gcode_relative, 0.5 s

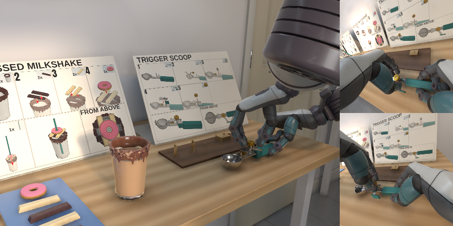R 679 133 17, 9 69 -71, 99 -13 0, 10, tips 24 36 153, 24 77 155, 9 55 78. L 682 211 63, 0 0 -100, -86 -51 0, 26, tips 22 -35 153, 33 -82 154, 9 -82 155. Camera 223 967 396, 70 -66 -29, -68 -73 2

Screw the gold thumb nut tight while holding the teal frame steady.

T1 G91 G1 X0.0 Y0.0 Z0.0 A0.0 B0.0 C0.0 S0.0
T2 G91 G1 X0.0 Y0.1 Z-0.6 A0.0 B0.0 C0.0 S17.2
T2 M100 (thumb) -0.1 -4.3 -0.1
T2 M100 (index) 0.0 8.0 -0.3
T2 M100 (middle) 0.0 4.1 -0.9
